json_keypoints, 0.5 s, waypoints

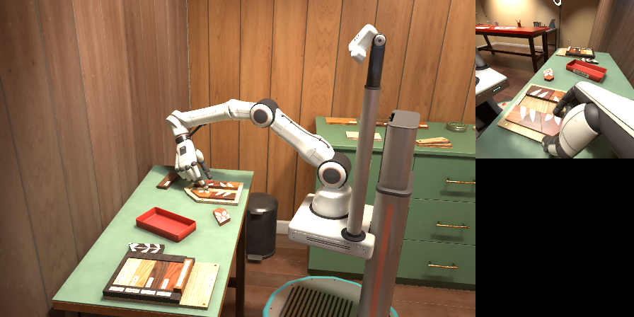R 582 87 33, -49 -21 -85, -27 96 -9, 36, tips 21 27 177, 21 107 178, 9 62 105, -14 57 94, -30 55 85. Base. Camera -209 1597 874, 36 -84 -40, -92 -40 1
{"arm": {"points": [639.9, 113.1, 134.3, 589.3, 60.4, 35.1, 574.1, 114.1, 30.2], "thumb": [21.1, 27.0, 176.7], "index": [21.4, 106.5, 178.1], "middle": [8.8, 62.0, 105.0], "ring": [-14.4, 57.5, 93.9], "little": [-30.2, 55.1, 84.8]}, "base": [0.0, 0.0, 0.000]}

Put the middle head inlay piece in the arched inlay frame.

{"arm": {"points": [607.6, 139.0, 165.8, 546.2, 101.5, 64.8, 546.1, 163.2, 61.0], "thumb": [21.1, 23.0, 176.7], "index": [21.4, 110.5, 178.1], "middle": [8.9, 62.2, 105.0], "ring": [-14.5, 57.6, 93.8], "little": [-29.8, 55.0, 84.9]}, "base": [0.0, 0.2, 0.000]}
